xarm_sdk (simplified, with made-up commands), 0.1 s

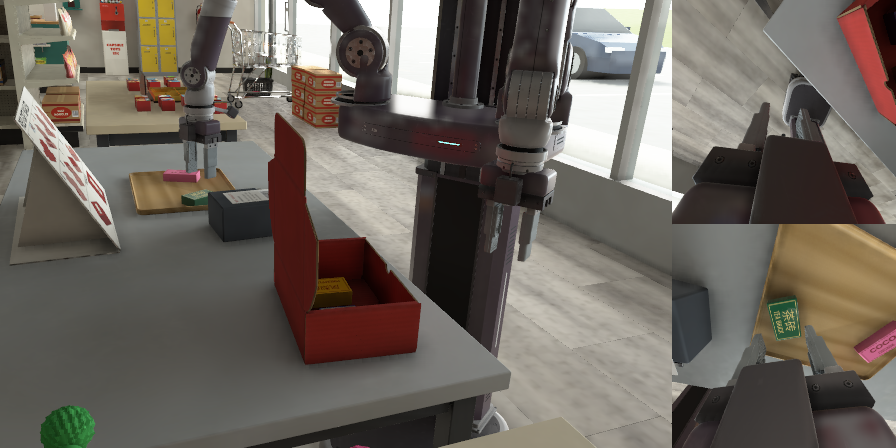R 228 -522 87, 0 -1 -100, -6 -100 1, 58. L 350 270 141, 0 0 -100, 1 -100 0, 40. Base. Camera 1186 529 472, -78 -53 -34, -58 82 4
right.set_servo_cartesian([227.6, -522.0, 86.7, 179.6, -0.3, -3.4])
right.set_gripper_position(522)
left.set_servo_cartesian([350.3, 270.3, 141.4, -179.8, 0.0, 0.3])
left.set_gripper_position(363)
base.move(0.0, 0.0, 0.0)

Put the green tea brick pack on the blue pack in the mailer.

right.set_servo_cartesian([219.4, -524.6, 50.7, 179.4, -0.3, -3.4])
left.set_servo_cartesian([350.3, 269.7, 141.5, -179.7, 0.0, 0.3])
base.move(0.1, -0.1, 0.0)
